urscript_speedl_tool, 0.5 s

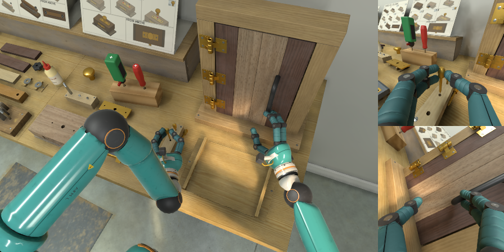R 153 748 442, -28 -3 96, 44 -89 10, 75, tips 0 -46 146, 12 44 146, -12 47 147. L -150 792 449, -8 13 99, 100 -1 9, 9, tips 0 15 145, 12 -12 147, -12 -11 147. Base. Camera 1714, -8 86 51, 100 10 0

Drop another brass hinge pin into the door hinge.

speedl(in_tool([0.000, 0.000, 0.000, 0.00, 0.00, 0.00]), a=5) # right
rq_move(110) # right
set_thumb([0.000, 0.000, 0.000]) # right
set_index([0.000, 0.000, 0.000]) # right
set_middle([0.000, 0.000, 0.000]) # right
speedl(in_tool([0.151, 0.124, -0.005, -0.28, 0.00, 0.01]), a=5) # left
rq_move(255) # left
set_thumb([0.000, 0.000, 0.000]) # left
set_index([0.000, 0.003, 0.000]) # left
set_middle([0.000, 0.000, 0.000]) # left
set_base([0.000, 0.000, 0.000])
